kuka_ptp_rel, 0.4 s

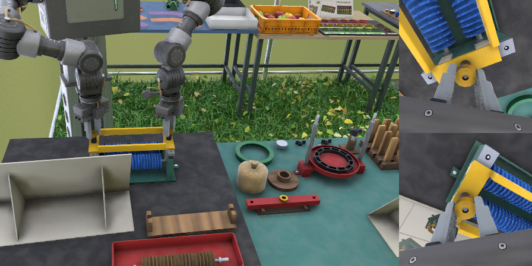R joints 85 17 -108 104 -73 -9 153, 459 -124 164, 0 0 -100, -39 92 0, 27. L joints 99 7 -134 89 -48 9 -152, 539 123 164, 0 0 -100, -59 81 0, 27. Torso joints 877. Base. Camera 1657 -414 957, -72 43 -54, 47 88 7

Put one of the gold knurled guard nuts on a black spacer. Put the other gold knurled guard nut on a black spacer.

R: PTP_REL {A1 -0.05, A2 0.19, A3 0.06, A4 0.11, A5 0.19, A6 0.21, A7 -1.62}
R: GRIP(37.9)
L: PTP_REL {A1 0.04, A2 0.21, A3 0.38, A4 0.44, A5 -0.43, A6 -0.31, A7 1.48}
L: GRIP(37.9)
